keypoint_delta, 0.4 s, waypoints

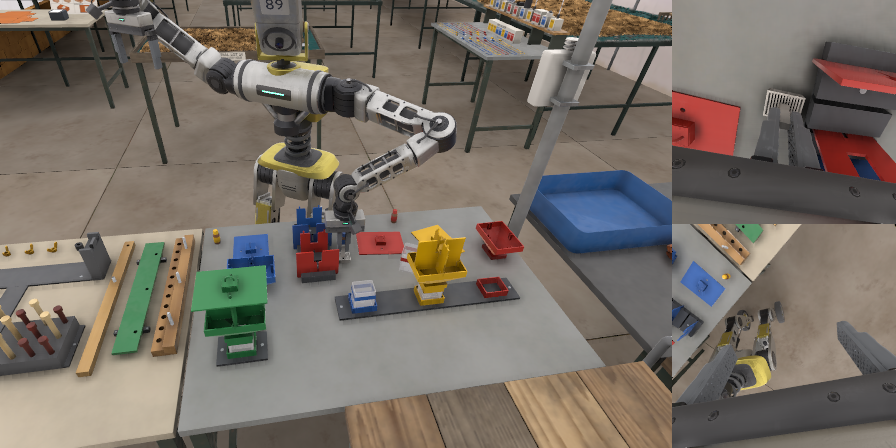R -527 334 1137, 0 100 0, -92 0 38, 110. L 43 792 909, 0 100 0, -100 0 -10, 11. Base. Camera 1651, 2 61 79, 100 -3 0

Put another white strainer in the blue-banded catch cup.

R500500500 L502425491506500499497500498 B500500500
